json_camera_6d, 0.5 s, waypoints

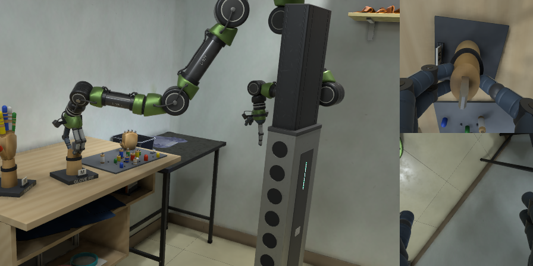R 271 -2 1990, -10 73 67, -31 -66 68, 126, tips 0 -75 146, 12 74 147, -12 74 147. L -493 64 1560, -2 98 22, -78 -15 60, 27, tips 0 22 144, 12 -22 146, -12 -23 146. Base. Camera 552, 7 -97 -22
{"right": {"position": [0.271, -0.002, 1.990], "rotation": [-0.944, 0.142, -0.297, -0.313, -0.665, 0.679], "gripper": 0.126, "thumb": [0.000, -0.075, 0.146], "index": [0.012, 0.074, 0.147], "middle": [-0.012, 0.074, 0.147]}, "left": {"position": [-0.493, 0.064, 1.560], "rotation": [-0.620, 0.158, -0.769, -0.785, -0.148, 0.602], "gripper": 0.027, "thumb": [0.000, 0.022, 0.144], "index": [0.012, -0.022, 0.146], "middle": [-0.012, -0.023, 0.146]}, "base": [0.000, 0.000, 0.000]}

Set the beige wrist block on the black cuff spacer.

{"right": {"position": [0.270, -0.002, 1.990], "rotation": [-0.944, 0.142, -0.297, -0.313, -0.664, 0.679], "gripper": 0.126, "thumb": [0.000, -0.075, 0.146], "index": [0.012, 0.074, 0.147], "middle": [-0.012, 0.074, 0.147]}, "left": {"position": [-0.492, 0.053, 1.558], "rotation": [-0.620, 0.160, -0.768, -0.785, -0.144, 0.603], "gripper": 0.040, "thumb": [0.000, 0.030, 0.145], "index": [0.012, -0.029, 0.146], "middle": [-0.012, -0.030, 0.146]}, "base": [0.000, 0.000, 0.000]}
